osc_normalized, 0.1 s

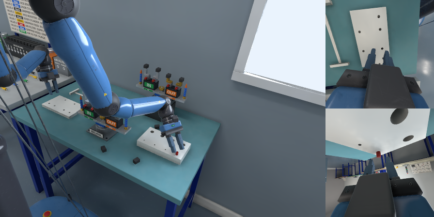R 405 -487 74, -35 -61 -71, 87 -50 0, 34. L 400 304 103, -10 -32 -94, -96 29 0, 25. Base. Camera -327 -715 779, 77 34 -55, 46 -88 10

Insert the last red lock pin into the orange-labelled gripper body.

[0.002, -0.004, -0.035, 0.000, 0.000, 0.000, 0.27, 0.000, 0.000, 0.000, 0.000, 0.000, 0.000, 0.46, 0.000, 0.000, 0.000]
